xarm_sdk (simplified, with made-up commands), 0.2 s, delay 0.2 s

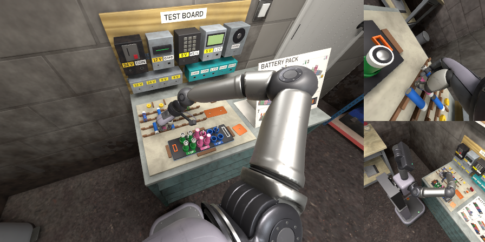R 467 -111 880, 14 -2 -99, 10 99 0, 7, tips 13 25 105, 13 53 105, 5 37 62, -8 34 55. Base. Head -25 52. Camera 119 -34 1386, 56 -26 -79, -42 -91 0
arm.set_servo_cartesian([466.8, -111.2, 880.4, -179.9, 8.1, 174.2])
arm.set_gripper_position(79)
arm.move_thumb(12.8, 24.9, 104.8)
arm.move_index(13.2, 53.5, 105.3)
arm.move_middle(5.3, 36.5, 62.1)
arm.move_ring(-8.4, 33.7, 55.3)
base.move(0.0, 0.0, 0.0)
head.move(-25.1, 52.0)

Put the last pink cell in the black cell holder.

arm.set_servo_cartesian([483.9, -109.2, 874.1, -179.9, 8.1, 174.2])
arm.set_gripper_position(109)
arm.move_thumb(12.9, 22.7, 104.8)
arm.move_index(12.3, 56.0, 105.3)
arm.move_middle(5.4, 36.7, 61.6)
arm.move_ring(-8.4, 33.7, 55.4)
base.move(-0.2, 0.0, 0.0)
